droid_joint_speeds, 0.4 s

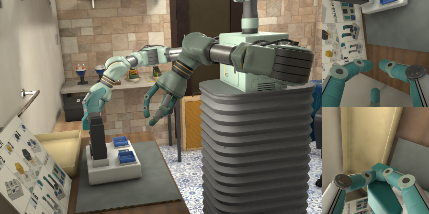R joints 86 30 -90 86 -142 75 61, 691 -131 947, 58 12 -81, -78 35 -51, 21, tips 0 -5 145, 5 4 146, -38 22 146. L joints 106 74 -94 132 -134 88 -120, 481 328 1048, 58 -5 -81, -74 -44 -51, 38, tips 0 16 147, 12 -7 147, -45 -27 147. Torso joints 349. Base. Camera 616 1320 1334, -16 -96 -25, -98 18 -5

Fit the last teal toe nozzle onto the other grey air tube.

[0.49, -0.07, 0.01, -0.08, 0.29, 0.36, -0.19, 0.96, 0.000, 0.000, 0.000, 0.000, 0.000, 0.000, 0.000, 0.000, 0.000, 0.00, 0.00, 0.00, 0.00, 0.00, 0.00, 0.00, 0.73, 0.000, 0.000, 0.000, 0.000, 0.000, 0.000, 0.000, 0.000, 0.000, 0.001, 0.000, 0.000, 0.000]
